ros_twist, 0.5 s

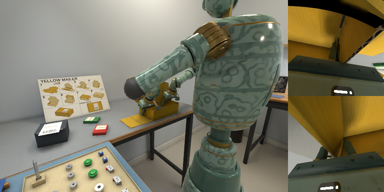R 422 -111 40, 47 -11 -87, 23 97 0, 46. L 459 118 22, 48 -12 -87, 24 97 0, 2. Base. Camera -108 780 374, 62 -74 -25, -77 -64 -1

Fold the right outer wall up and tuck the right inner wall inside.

right_twist: {linear: {x: 0.000, y: -0.001, z: 0.001}, angular: {x: 0.01, y: 0.00, z: 0.00}}
right_gripper: {position: 0.000}
left_twist: {linear: {x: 0.000, y: 0.000, z: 0.000}, angular: {x: 0.00, y: 0.00, z: 0.00}}
left_gripper: {position: 0.000}
cmd_vel: {linear: {x: 0.000, y: 0.000}, angular: {z: 0.000}}
